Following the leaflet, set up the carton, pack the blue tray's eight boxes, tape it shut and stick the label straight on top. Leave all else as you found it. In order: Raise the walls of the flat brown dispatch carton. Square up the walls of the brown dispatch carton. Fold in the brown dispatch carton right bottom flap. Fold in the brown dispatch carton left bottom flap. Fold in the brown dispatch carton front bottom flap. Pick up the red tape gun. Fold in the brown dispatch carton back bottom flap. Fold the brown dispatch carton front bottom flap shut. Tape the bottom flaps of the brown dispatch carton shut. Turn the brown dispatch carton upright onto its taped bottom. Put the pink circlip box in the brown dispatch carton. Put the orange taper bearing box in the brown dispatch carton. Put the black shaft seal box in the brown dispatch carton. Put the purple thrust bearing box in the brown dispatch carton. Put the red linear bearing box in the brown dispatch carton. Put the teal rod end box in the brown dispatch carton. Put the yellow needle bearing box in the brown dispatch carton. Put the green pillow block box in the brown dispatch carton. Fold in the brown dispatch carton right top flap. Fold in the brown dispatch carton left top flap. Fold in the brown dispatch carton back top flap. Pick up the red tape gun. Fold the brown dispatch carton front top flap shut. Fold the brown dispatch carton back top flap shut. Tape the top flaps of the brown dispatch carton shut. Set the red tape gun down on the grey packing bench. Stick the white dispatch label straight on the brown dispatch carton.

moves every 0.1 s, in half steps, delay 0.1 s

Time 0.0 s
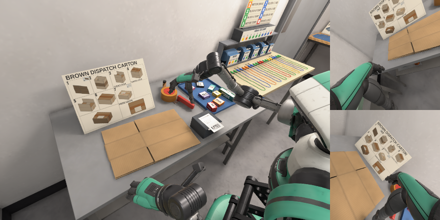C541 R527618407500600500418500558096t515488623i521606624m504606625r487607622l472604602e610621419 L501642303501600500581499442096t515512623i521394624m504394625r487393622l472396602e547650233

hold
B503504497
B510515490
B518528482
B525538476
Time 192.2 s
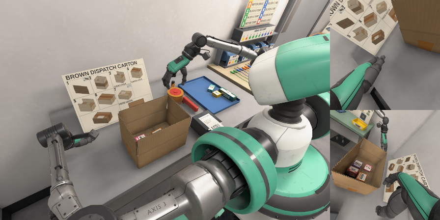C541 R523612425506600501406506466062t514508624i524585625m507586625r490540566l479539559e624580436 L429654343505597476521476405030t555396574i527356597m505347602r483355597l461377585e479588264

R589536603500528497500e590520501
R588540602500530500500e583522496
R588544602500532500500e575520492
R588544602502534499500
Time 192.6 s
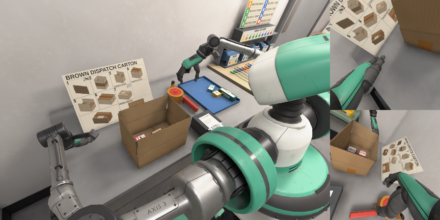C541 R542619447507600500401507486062t514508624i524585625m507586625r490540566l479539559e643584436 L429654343505597476521476405030t555396574i527356597m505347602r483355597l461377585e479588264

R588546602502534499500
R586544600500532500500
R586544600500532500500
R586544600502534499500e536510487
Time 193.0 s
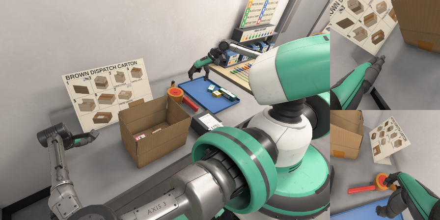C541 R560628468507600498401507510062t514508624i524585625m507586625r490540566l479539559e657588433 L429654343505597476521476405030t555396574i527356597m505347602r483355597l461377585e479588264

R588544602502534499500e525506490
R588544602502532499500e519508492
R586548600502532499500e512512496
R580560595502530499500
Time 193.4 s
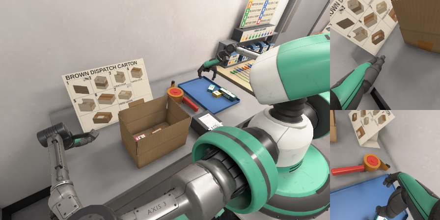C541 R578638489507600497406507533062t514508624i524585625m507586625r490540566l479539559e663590431 L429653343504597476521476405030t555396574i527356597m505347602r483355597l461377585e479588264

R572566586502528499500
R551566559502518499500
R526552530502510499500
R509530511
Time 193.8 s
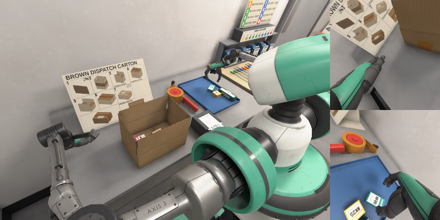C541 R593651506507600495414508550062t514508624i524585625m507586625r490540566l479539559e662595431 L429654343504597476521476405030t555396574i527356597m505347602r483355597l461377585e479588264

hold
R499500498501500502500
R499498498
hold
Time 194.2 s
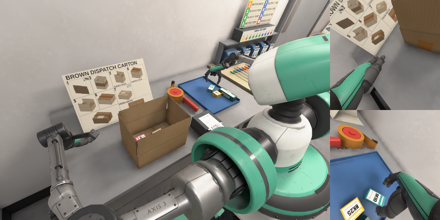C541 R594655508507600496415508552062t514508624i524585625m507586625r490540566l479539559e662596432 L429654343505597476521476405030t555396574i527356597m505347602r483355597l461377585e479588264

R500504500501498502500t501504500i500496500m500497500
R503532498505492506500i500498500m500499500
R506560495506488511500t501510500i500495500m500496499r500500498l500501499
R506564495505492509500t500502500i500498500m500496500r499500500l500501500
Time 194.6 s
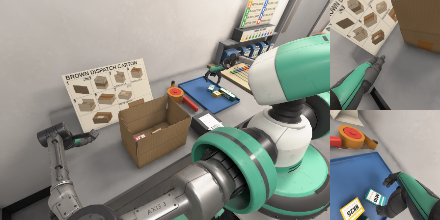C541 R594657508504600497413505550058t515511624i523583625m507584625r490540566l479539559e662597431 L429654343505597476521476405030t555396574i527356597m505347602r483355597l461377585e479588264

R503550498t500507500i500496500m500496500r500500499
R500530500t499498500i500499500m500499500r500500501l500500501
R499514498500498500500
R500504500i500501500
